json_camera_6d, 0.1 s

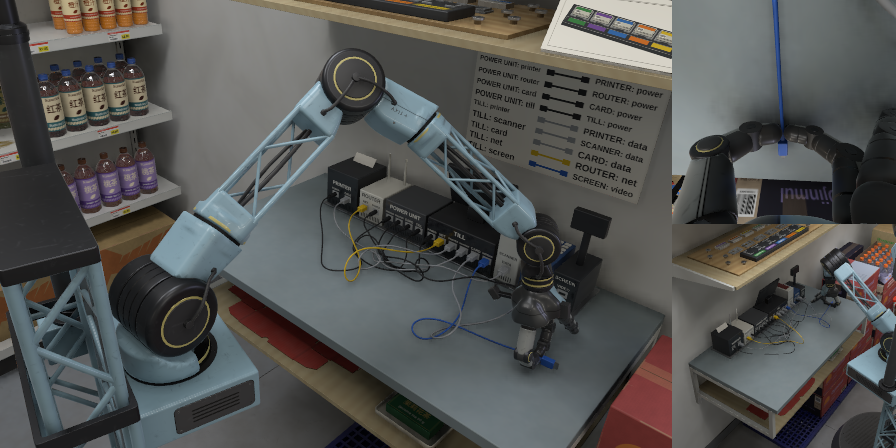R 422 283 1244, 12 91 39, 65 -37 66, 1, tips 0 -15 158, 30 123 158, 0 10 161, -30 125 157. Base. Camera 851, 2 -87 -49
{"arm": {"position": [0.422, 0.283, 1.244], "rotation": [-0.748, -0.172, 0.641, 0.653, -0.367, 0.663], "gripper": 0.001, "thumb": [0.000, -0.015, 0.158], "index": [0.030, 0.123, 0.158], "middle": [0.000, 0.010, 0.161], "ring": [-0.030, 0.125, 0.157]}, "base": [0.000, 0.000, 0.000]}

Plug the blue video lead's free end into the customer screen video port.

{"arm": {"position": [0.422, 0.284, 1.245], "rotation": [-0.746, -0.171, 0.643, 0.655, -0.360, 0.664], "gripper": 0.000, "thumb": [0.000, -0.006, 0.152], "index": [0.030, 0.117, 0.163], "middle": [0.000, -0.007, 0.150], "ring": [-0.030, 0.118, 0.163]}, "base": [0.000, 0.000, 0.000]}
